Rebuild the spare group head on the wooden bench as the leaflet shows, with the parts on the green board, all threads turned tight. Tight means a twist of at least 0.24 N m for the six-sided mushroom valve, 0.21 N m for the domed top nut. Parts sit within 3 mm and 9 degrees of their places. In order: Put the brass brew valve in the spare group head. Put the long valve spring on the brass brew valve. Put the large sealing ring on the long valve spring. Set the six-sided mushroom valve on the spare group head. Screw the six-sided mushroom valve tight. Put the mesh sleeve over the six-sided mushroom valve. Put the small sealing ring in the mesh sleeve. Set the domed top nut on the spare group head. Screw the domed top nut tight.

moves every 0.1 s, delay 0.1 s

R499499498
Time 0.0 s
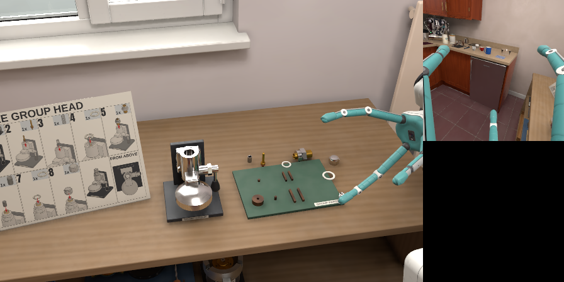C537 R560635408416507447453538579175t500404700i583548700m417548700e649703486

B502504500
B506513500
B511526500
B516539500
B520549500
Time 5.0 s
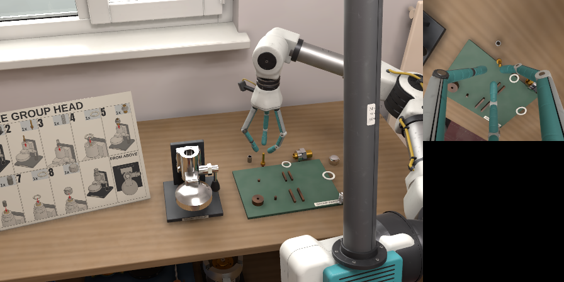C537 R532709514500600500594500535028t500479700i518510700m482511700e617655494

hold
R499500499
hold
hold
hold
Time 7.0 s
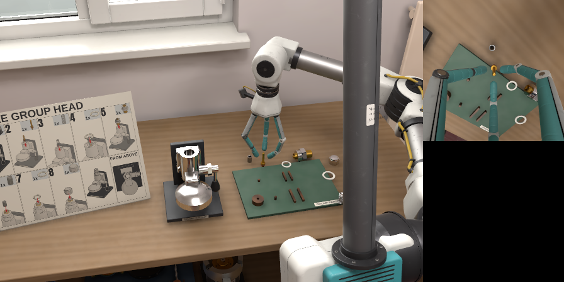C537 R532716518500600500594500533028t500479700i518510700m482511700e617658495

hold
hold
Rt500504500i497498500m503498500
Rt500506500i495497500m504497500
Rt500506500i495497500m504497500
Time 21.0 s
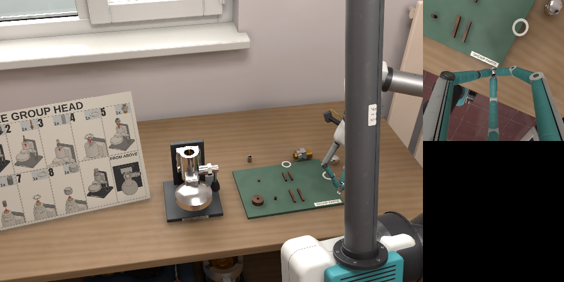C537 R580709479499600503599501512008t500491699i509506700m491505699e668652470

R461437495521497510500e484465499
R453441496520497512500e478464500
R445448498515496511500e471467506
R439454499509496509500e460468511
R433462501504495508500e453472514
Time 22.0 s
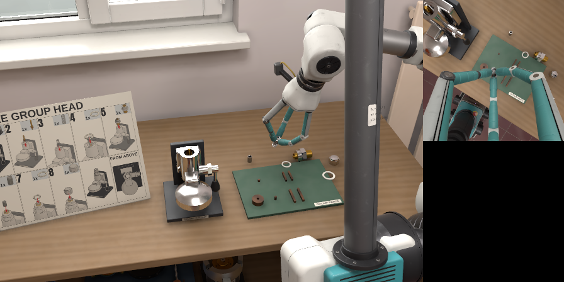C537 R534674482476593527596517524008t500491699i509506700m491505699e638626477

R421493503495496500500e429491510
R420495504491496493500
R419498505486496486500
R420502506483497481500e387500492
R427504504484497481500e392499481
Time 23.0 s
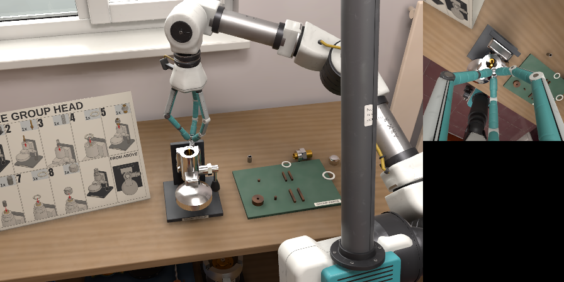C537 R482675484500600499596500528008t500491699i510505700m491505699e570623474

hold
R499499499
R499499499501501501500
hold
R500499499
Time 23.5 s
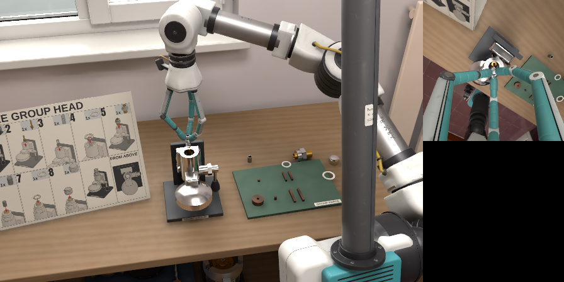C537 R481675484500600499596500528008t500491699i510505700m491506699e567624473

hold
R500500499
R500503499499500500500
R501507500497500500500
R501512500t500506498i487494495m511495496
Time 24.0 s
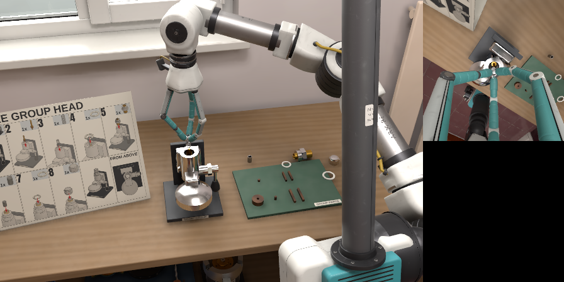C537 R481675484500600499596500528008t500491699i510505700m491506699e567624474

R500517500
R500519499
R499520498
R500517498
R499514499
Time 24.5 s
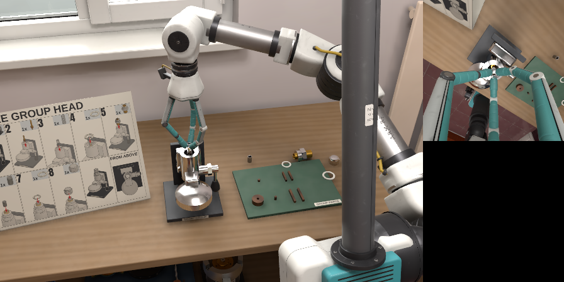C537 R481682485500600497596501528008t500491699i509506700m491506699e568627476

hold
hold
hold
R500500498
hold
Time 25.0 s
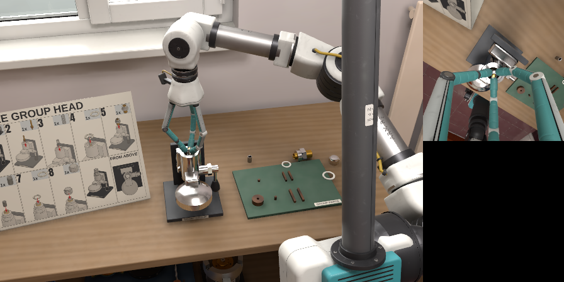C537 R481685485500600497596501528008t500491699i509506700m491506699e569629478

hold
Rt500505499i490494496m509496497
Rt500502500i496498499m503498499
Rt500499500i501500500m499500500
Ri501501500m499501500
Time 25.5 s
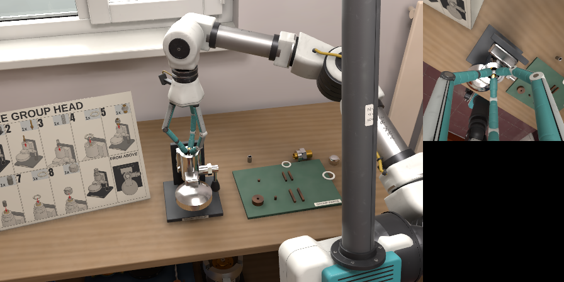C537 R481685485500600497596501528009t500490700i510506700m490506700e569629478

Rt500498500i502501500m499501500
Rt500498500i502501500m499501500
Rt500495500i505503500m496503500
Rt500492500i508505500m494504500
Ri508505500
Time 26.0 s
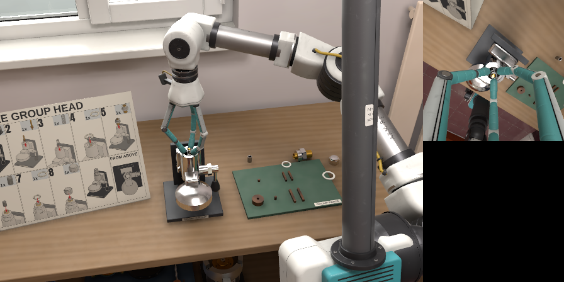C537 R481685485500600497596501528018t500485699i514508700m486508700e569629478

Ri507504500
R499498499m498501500
R499492499i504502501m499500500
R499485499
R500478498i499499500
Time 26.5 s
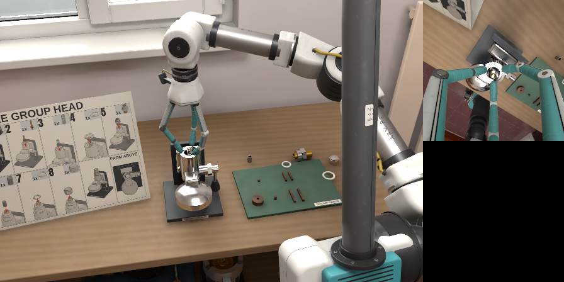C537 R481684485500600497596501528031t500480699i521513700m482511700e569629477

R500476498i497498500
R500482498
Ri498499500
Ri499499500
R499498499
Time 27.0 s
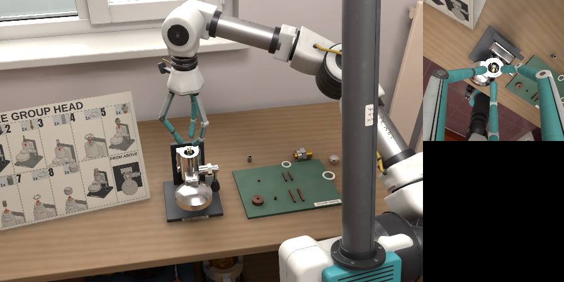C537 R481678485500600497596501528029t500480699i518511700m482510700e568626475

hold
hold
Rt500499500
Rt500490502i508505502m492504502
Rt500467506i528516506m472516506
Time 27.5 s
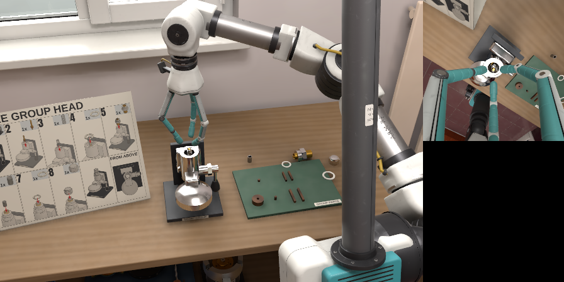C537 R481677485500600497596501528029t500479700i518510700m482511700e567626475

Rt500445503i548528503m452528503
Rt500443497i551529497m447531497
Rt500461494i536521494m464521494
hold
hold
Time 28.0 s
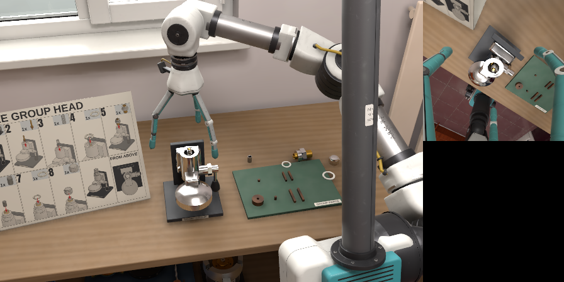C537 R481677485500600497596501528175t500406700i581547700m419547701e567626475

hold
R512497501501500501500t500502500i498499500m501499500
R526495504503500504500t500508500i493496500m506496500
R547492508508500509500t500512500i490494500m510494500e570487518
R564492509514501515500t500512500i491495499m509495499e600487520
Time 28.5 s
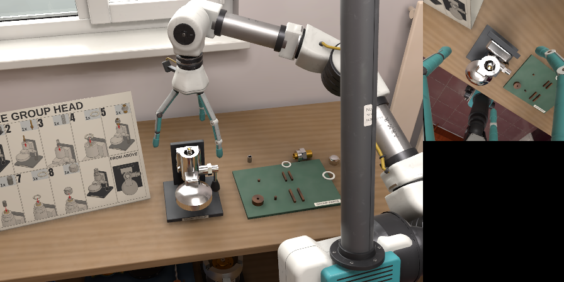C537 R485677486498600499596502528167t500410700i578545700m422545700e571625477

R577494510519501519500t500512500i491495499m509495499e620490515
R583496510522502521500t500512500i490495500m510495500e627497506
R584501511520502516500t500512500i489494500m511494500
R583504511516502509500t500512500i489494500m511494500
R580509512510502501500t500512500i490494500m510494500
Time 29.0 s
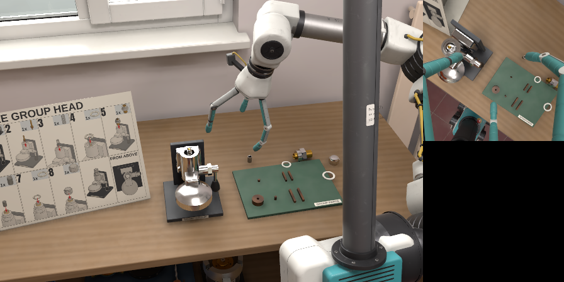C537 R514675492475593525594518528127t500431700i561535699m439535699e616621480

R578514514505503496500t500512500i489494500m510494500e571520489
R576520515503504494500t500512500i489494500m511494500e565524488
R575525515502504493500t500512500i490494500m510494500e561526486
R572531514501503493500t500512500i490493500m510494500e558530485
R570537514500503492500t500512489i490494495m510494496
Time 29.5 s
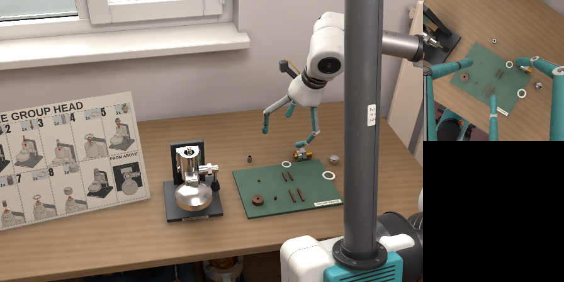C537 R545682499479592533596512526087t500452700i544526699m456526699e645629475

R564545514496503491500t500512478i490494485m510494487
R558552514490503490500t500512471i490494474m510494477
R550560514482502489500t500504487i492495475m509495474e522535499
R541566514477502488500t500503491i497499487m503498487
R532566511477502490500t500500499i501501501m499500500
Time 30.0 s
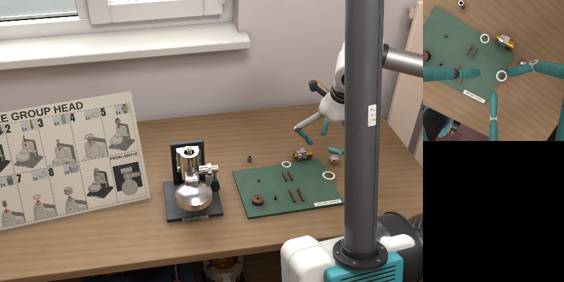C537 R570702503491597523598504522048t500469672i526515670m474515671e662642471

R522562508480501492500t500504496i498499501m502499502
R514550504487501495500t500501498i499499497m501499495
R508537502492500497500t500501500i499499499m501499499
R504522500t500499500i500500498m500500496
hold
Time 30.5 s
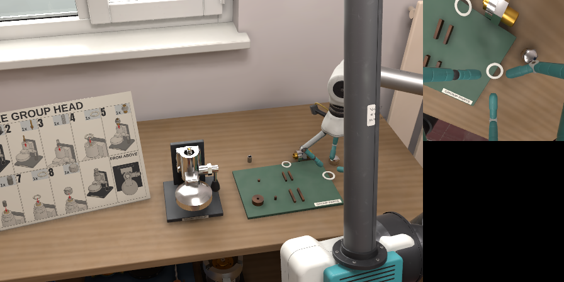C537 R579724505500600500598500520046t500471668i526515670m474515671e663653475

R500503499i500500498
hold
hold
hold
R499507500
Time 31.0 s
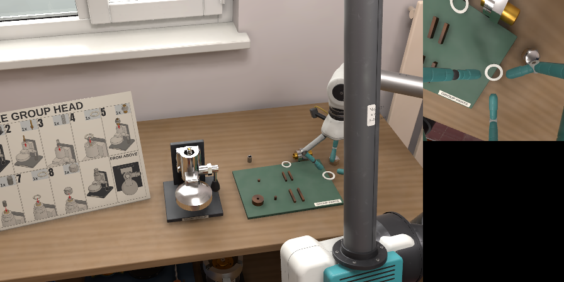C537 R579726505500600500598500520045t500471668i525515668m475514667e663654475

R498515501e500504501
R498521501
R499520500
R499516499
R500511499
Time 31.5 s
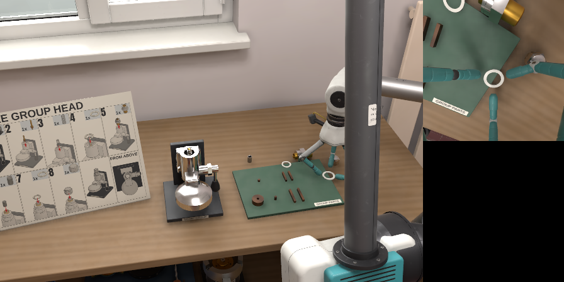C537 R579732506500600499598500520045t500471668i525515668m475514667e662655476

R499506499
hold
hold
hold
R500500499t500502501i497499500m502499500
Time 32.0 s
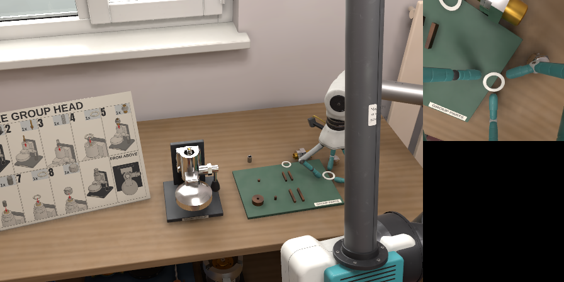C537 R579734506500600500598500520045t500472667i525515668m475514667e662656476

Rt500504501i495497500m504498500
Rt500504500m504498500
Rt500505500i496497500m504498500
Rt500505500i495497500m504498500
Rm504498500
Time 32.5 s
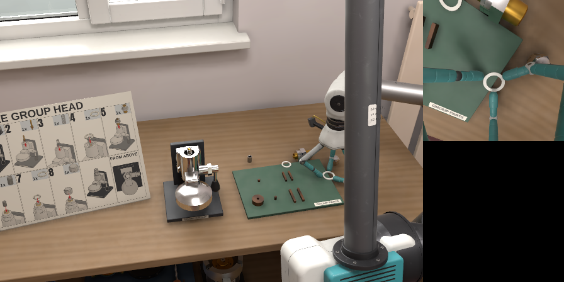C537 R579734506500600500598500520033t500477667i520511668m480512667e662656476

Rt500500501i499500500m500500501
Rt500503499i494497497m506497497
Rt500508495i489494493m511494493
Rt500512493i485491491m515491491
hold
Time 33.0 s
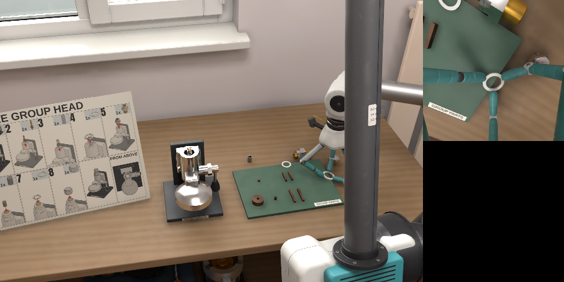C537 R579734506500600500598500520029t500480666i519510667m480511668e662656476

Rt500509496m516491491
Ri484491491
hold
hold
R495497498
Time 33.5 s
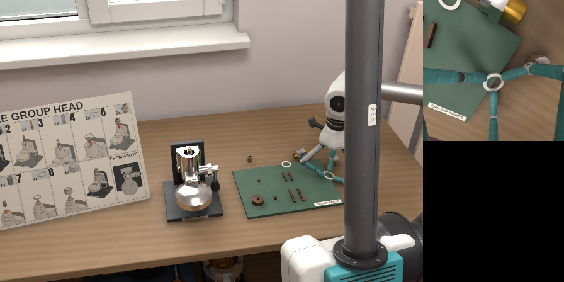C537 R579734506500600500598500520029t500481665i519511667m480511668e662656476

R491494497
R487494496
R486495496
R486497496
R487499496t500508498i484492491
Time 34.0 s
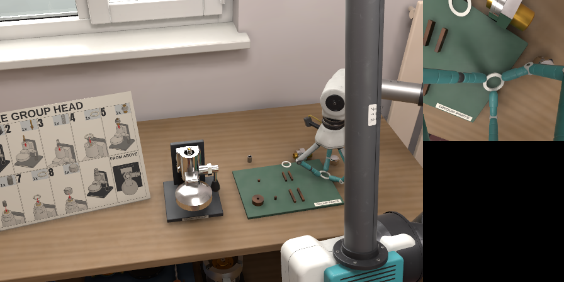C537 R575733505500600500598500520029t500481665i519511668m480511668e660655477

R490499497m517492490
hold
hold
hold
hold
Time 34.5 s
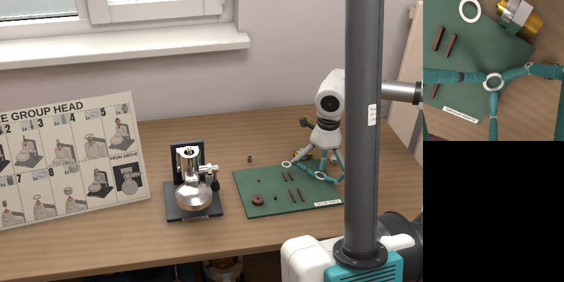C537 R572733504500600500598500520029t500481666i519511668m481511667e657655479

Rt500504498i491496496m509496496
Rt500500499i499500500m501500500
Rt500499500i501500500m499500500
Rt500498500i502501500m498501500
Rt500498501i502501500m498501500
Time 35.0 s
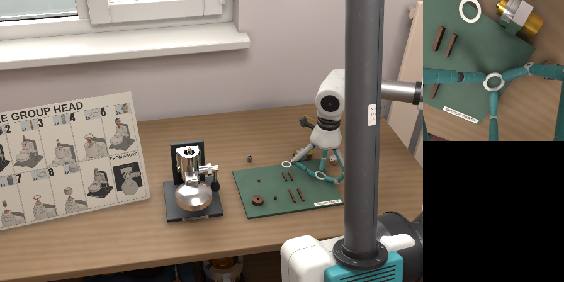C537 R572733504500600500598500520031t500479666i519511668m480512668e657655479

Rt500496501i504502500m497502500
Rt500493501i505503500m496502500
hold
hold
hold
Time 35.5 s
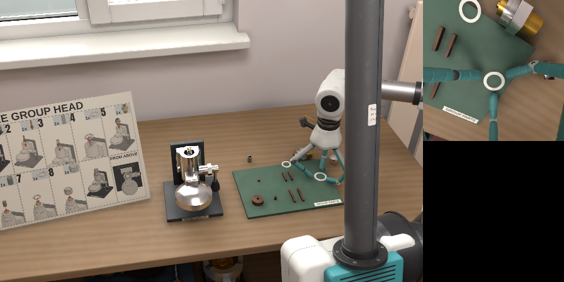C537 R573733504500600500598500520044t500472667i525514668m475514668e657655479

hold
hold
hold
R500498499
R500499499
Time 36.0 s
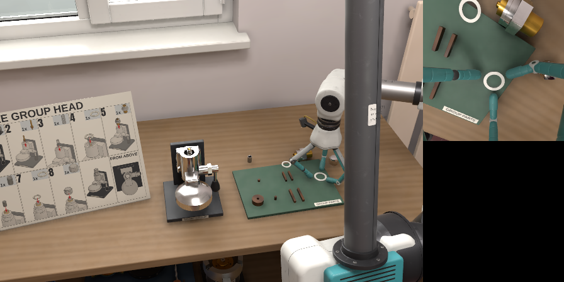C537 R573733504500600500598500520045t500471667i525514668m475514668e657655479

R500500499
R499502499
R499503499
hold
R499501499
